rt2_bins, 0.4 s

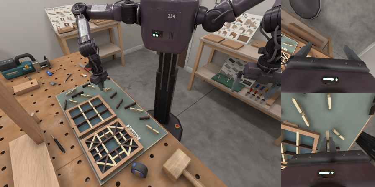R 328 -340 71, 0 0 -100, -99 11 0, 7. L 330 432 291, 0 0 -100, 0 100 0, 110. Base. Camera 906 192 702, -67 -29 -68, -38 92 -2

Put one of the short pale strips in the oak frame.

0 192 160 129 127 128 85 255 128 128 128 128 128 128 0 128 128 128
